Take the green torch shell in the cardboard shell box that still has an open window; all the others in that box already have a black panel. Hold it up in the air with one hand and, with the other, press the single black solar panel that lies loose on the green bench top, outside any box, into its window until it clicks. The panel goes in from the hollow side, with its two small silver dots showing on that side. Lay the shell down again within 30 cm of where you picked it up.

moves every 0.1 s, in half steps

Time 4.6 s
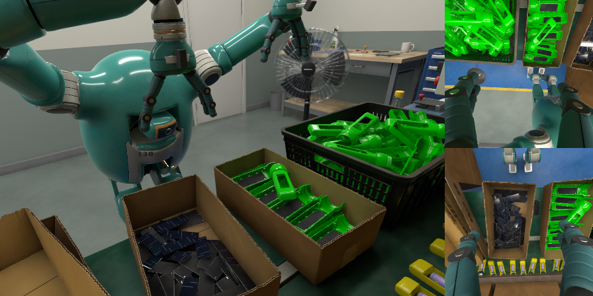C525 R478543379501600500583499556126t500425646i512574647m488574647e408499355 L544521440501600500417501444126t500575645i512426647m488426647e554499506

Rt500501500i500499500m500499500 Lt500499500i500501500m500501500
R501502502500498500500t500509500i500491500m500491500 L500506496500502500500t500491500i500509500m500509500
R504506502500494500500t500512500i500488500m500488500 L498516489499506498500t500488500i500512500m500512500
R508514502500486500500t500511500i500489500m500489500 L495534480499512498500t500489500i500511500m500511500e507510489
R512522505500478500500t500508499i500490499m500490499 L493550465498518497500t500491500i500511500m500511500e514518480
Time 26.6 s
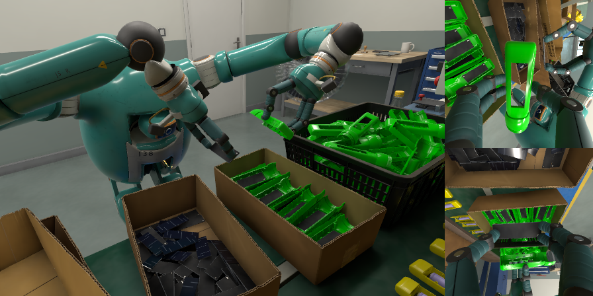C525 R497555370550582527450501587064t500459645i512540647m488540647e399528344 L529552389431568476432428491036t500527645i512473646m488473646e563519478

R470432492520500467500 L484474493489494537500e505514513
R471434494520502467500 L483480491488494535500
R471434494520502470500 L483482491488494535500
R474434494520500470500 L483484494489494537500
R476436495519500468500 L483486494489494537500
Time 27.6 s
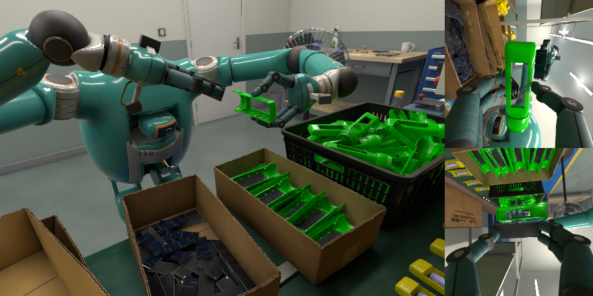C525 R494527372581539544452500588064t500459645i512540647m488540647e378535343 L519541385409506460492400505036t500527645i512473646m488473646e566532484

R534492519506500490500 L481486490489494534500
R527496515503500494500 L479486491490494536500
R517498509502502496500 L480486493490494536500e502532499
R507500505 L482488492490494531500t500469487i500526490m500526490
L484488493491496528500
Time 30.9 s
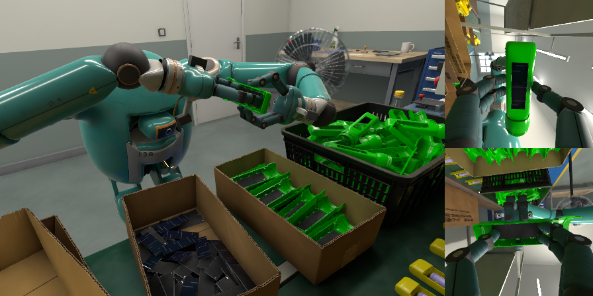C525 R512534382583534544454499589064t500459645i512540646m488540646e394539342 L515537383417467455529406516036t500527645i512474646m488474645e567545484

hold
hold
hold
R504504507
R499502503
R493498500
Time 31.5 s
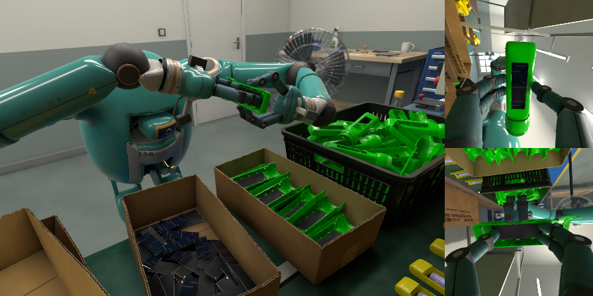C525 R511534382583534544454499589064t500459645i512540646m488540646e393539342 L514536383417467455529406516036t500527644i512474646m488474645e567545484

R489496497
R491496496
R493496495
hold
hold
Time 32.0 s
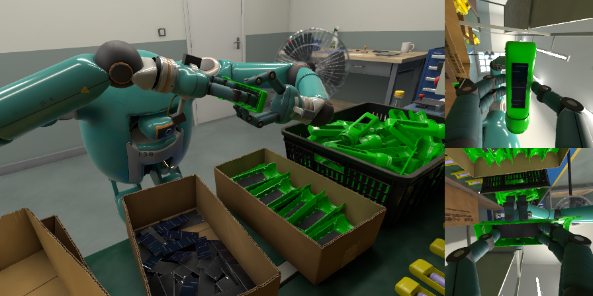C525 R509534381583534545453499588061t500461645i512539647m488539647e391539342 L513536382417466455530406516036t500527644i512474646m488474646e567545483

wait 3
Rt500499501i500498500m500499500
Rt500496501i500501500m500502500
Rt500494500i500503500m500503500
Ri500504500m500503500
Rm500503500
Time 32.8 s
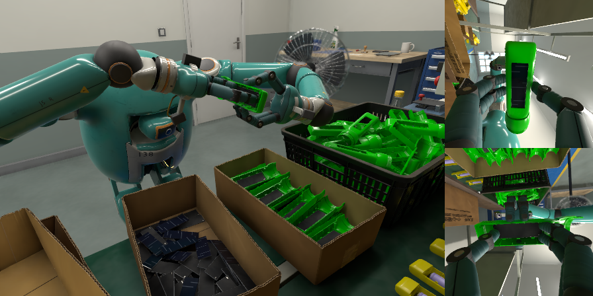C525 R509533381583534544453499588067t500458645i512541647m488541647e391539342 L512536382417466455530406516036t500527644i512474646m488474646e567545483

hold
R498500501t500499500i500502500m500502500
R496498500i500501500m500502500
R488494495
R477492488i500499500
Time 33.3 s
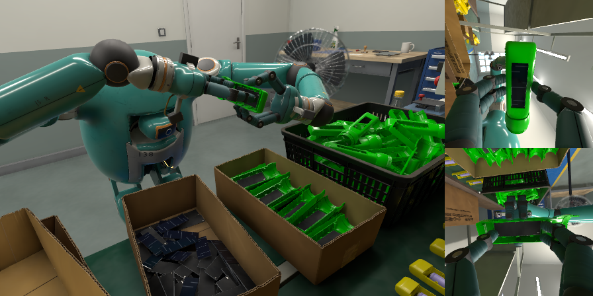C525 R507533380583534544453499588070t500456645i512543647m488544647e390539342 L513536382417466455530406516036t500527644i512474646m488474646e567545483

R462488478 L501500502501500497500
R449486472m500499500e453498502 L502502503505502493500
R436486465e436498505 L506504506510502485500
R427488461e431502508 L509508511513504479500
R429492460e434504510 L511508515515504473500
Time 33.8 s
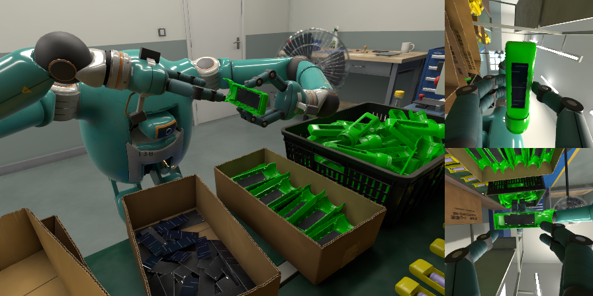C525 R493530373583534544454499589070t500456645i512543647m488543647e375539343 L514537384414478455520403510036t500527644i512474646m488474646e567540485

R438492464e440502512 L512510514518504467500
R456492475 L513510515519504466500
R472496484 L513512515520506467500
R487498494 L513510515519506468500
R496500498 L512510514518506467500
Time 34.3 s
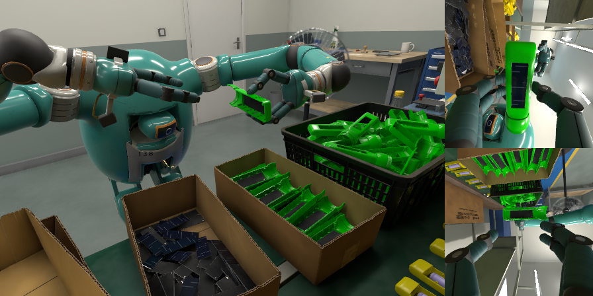C525 R482528367583534544453499588070t500456645i512543647m488543647e365539346 L517541388410516459486401492036t500527644i512474646m488474646e566529488

L511512515519504466500
L511512515519504466500
L511510515518506467500e492464491
L510510513519506468500
L508510514520504467500
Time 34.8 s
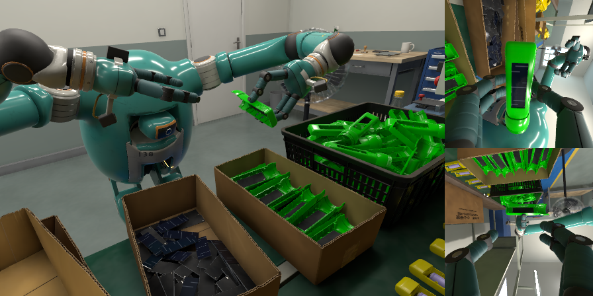C525 R482528367583534544453499588070t500456645i512543647m488543647e366539346 L520545392419549469456413477036t500527644i512474646m488474646e564521486

L508512514519504466500
L510514513518506467500
L510518513518506467500
L510526513519506466500
L508534514520506467500
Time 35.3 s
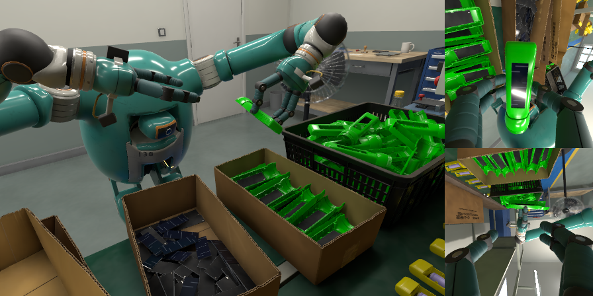C525 R482528367583534544453499588070t500456645i512543647m488543647e366539346 L524552396438577483430436467036t500527644i512474646m488474646e562515482

L508542514519504468500e491480477
L508548514518504467500
L508550514518506467500
L508550514520506467500
L507552512519504466500m500526491
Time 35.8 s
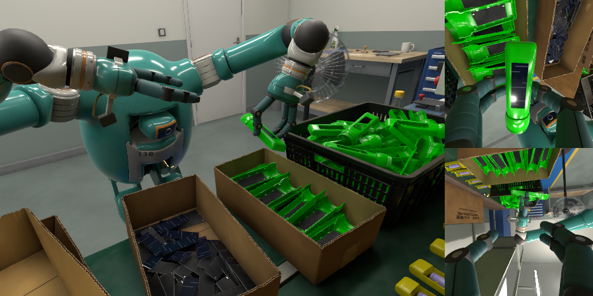C525 R482528367583534544453499588070t500456645i512543647m488543647e366539346 L527565400464593500414467462036t500527644i512474646m488474646e560511476

L507552512518504467500
L508552514518506467500
L508552514519506468500e488492463
L506556510516504472500
L505558509514504476500
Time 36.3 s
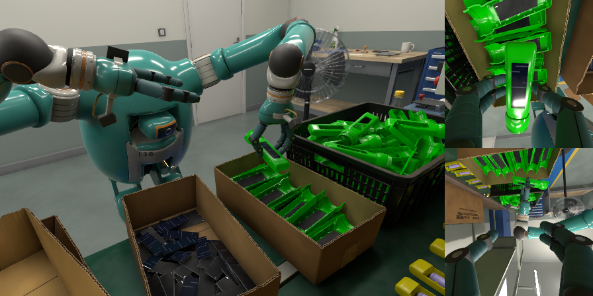C525 R482528367583534544453499588070t500456645i512543647m488543647e366539346 L529580404493598516407499463036t500527644i512474646m488474646e558510467

L505564509510502485500
L502566508505500493500
L501562506
L500554504
L499540503e500510493
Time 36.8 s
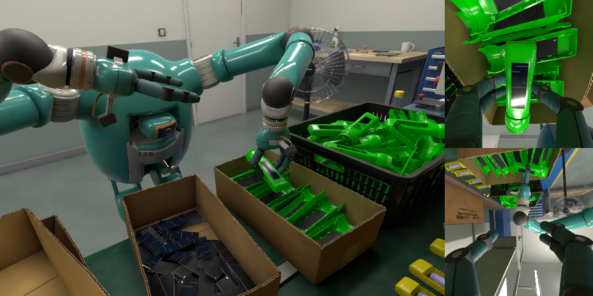C525 R482528367583534544453499588070t500456645i512543647m488543647e366539346 L530596406498598519407505464036t500527644i512474646m488474646e558516462

L499528503
L498516501
L499510503
hold
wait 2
Lt500483495i500513497m500513497
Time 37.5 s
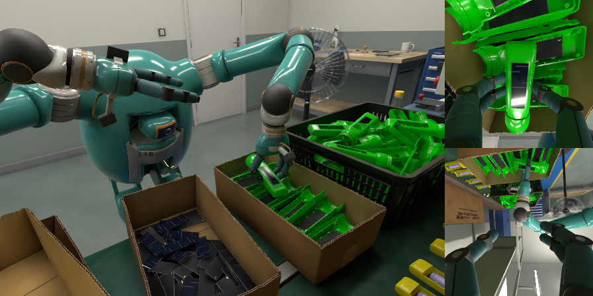C525 R482528367583534544453499588070t500456645i512543647m488543647e366539346 L530599406498598519407505464036t500527644i512474646m488474646e558517461

Lt500499500i500501500m500501500
Lt500502500i500499500m500499500
Lt500503500i500498500m500498500
Lt500502500i500497500m500497500
hold
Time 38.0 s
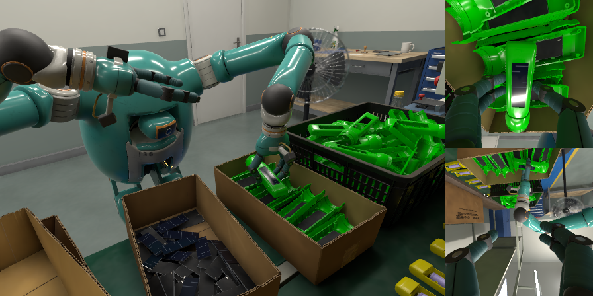C525 R482528367583534544453499588070t500456645i512543647m488543647e366539346 L530599406498598519407505464043t500531645i512471646m488471646e558517461

hold
Lt500501500
L499496498t500506500i500495500m500495500
L501490497i500495500m500495500
L500478496i500495500m500495500
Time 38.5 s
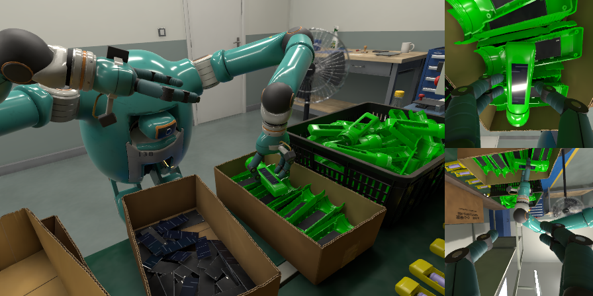C525 R482528367583534544453499588070t500456645i512543647m488543647e366539346 L530598406498598519407505464052t500535645i512466646m488466646e558517461

L501466495499502498500
L503464489499506498500
L505468485498512497500
L510476481495522496500t500492500i500508500m500508500
L513484479494530494500t500489500i500512500m500512500
